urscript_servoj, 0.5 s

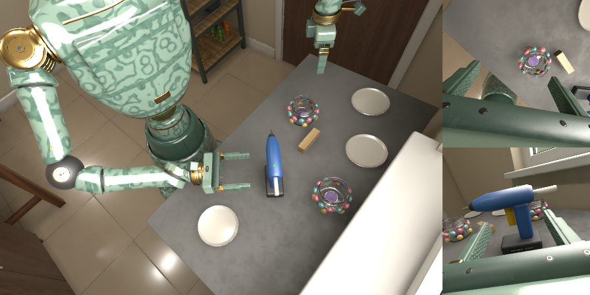R joints 55 24 -90 83 -89 -28 -22, 536 56 913, 59 81 2, 81 -59 1, 85. L joints 42 69 -23 107 130 -139 -53, 417 434 1012, 0 0 -100, 75 -66 0, 110. Torso joints 342. Base. Camera 852 -113 1625, -50 19 -84, 57 81 -16
servoj([0.9656, 0.4254, -1.5785, 1.4560, -1.5536, -0.4926, -0.3866]) # right
rq_move(58) # right
servoj([0.7414, 1.1999, -0.4072, 1.8702, 2.2753, -2.4217, -0.9225]) # left
rq_move(0) # left
set_torso([0.342])
set_base([0.000, 0.000, 0.0000])

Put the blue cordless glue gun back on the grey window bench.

servoj([0.9482, 0.5783, -1.5294, 1.6803, -1.4351, -0.4359, -0.5624]) # right
rq_move(0) # right
set_base([0.000, 0.000, 0.0001])
